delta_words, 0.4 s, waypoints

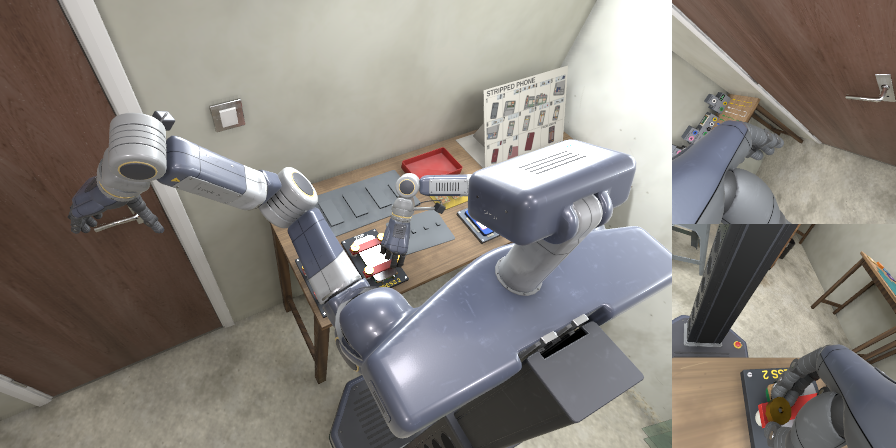R 227 1007 628, 0 100 -1, -21 -1 -98, 22, tips 15 27 124, 24 65 125, 6 65 125, -10 40 66, -21 40 59. L -348 552 408, 0 100 0, 98 0 -18, 96, tips 15 12 123, 21 -106 124, 4 -106 125, -13 -107 122, -28 -104 102. Base. Camera 1919, 3 80 60, 100 -4 0

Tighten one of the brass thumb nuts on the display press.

R right 0 cw 7 close 19t503530488i498485495m499487494r500500495l501500497 L right 0 B500500500
